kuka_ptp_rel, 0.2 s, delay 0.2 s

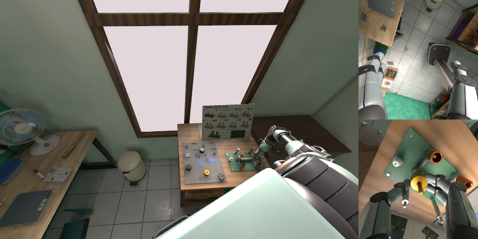R joints -3 57 39 73 -68 -155, 254 -705 85, -2 10 -100, -29 95 10, 27, tips 0 -22 146, 12 22 147, -12 22 147. L joints 25 82 114 -87 115 -63, 389 452 521, 1 -1 -100, 0 -100 1, 126, tips 0 75 145, 12 -74 147, -12 -74 147. Torso joints 899. Base. Head -26 46. Camera 125 -35 862, 63 -30 -72, -43 -90 0

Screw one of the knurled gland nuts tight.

R: PTP_REL {A1 -4.39, A2 1.11, A3 3.32, A4 3.77, A5 3.55, A6 23.62}
R: GRIP(11.0)
R: SET_thumb({thumb_x 0.0, thumb_y 1.2, thumb_z -0.5})
R: SET_index({index_x 0.0, index_y -1.7, index_z -0.2})
R: SET_middle({middle_x 0.0, middle_y -1.8, middle_z -0.5})
L: PTP_REL {A1 0.39, A2 -0.66, A3 -0.06, A4 -0.42, A5 0.64, A6 0.03}
